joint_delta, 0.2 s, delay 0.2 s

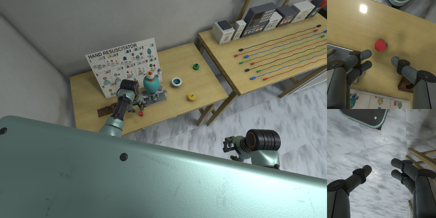R joints -27 15 128 13 -100 -15, 268 -275 917, 0 0 -100, 92 40 0, 35, tips 0 -27 146, 12 25 147, -12 26 147. L joints 6 0 78 0 -84 -44, 443 239 803, 0 0 -100, -72 69 0, 35, tips 0 26 146, 12 -26 146, -12 -25 146. Torso joints 866. Base. Camera 111 11 1605, 41 8 -91, 20 -98 0

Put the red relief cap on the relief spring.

R500500500500500500499t500500500i500500500m500500500 L500496488496511546501t500500500i500500500m500500500 B500500500
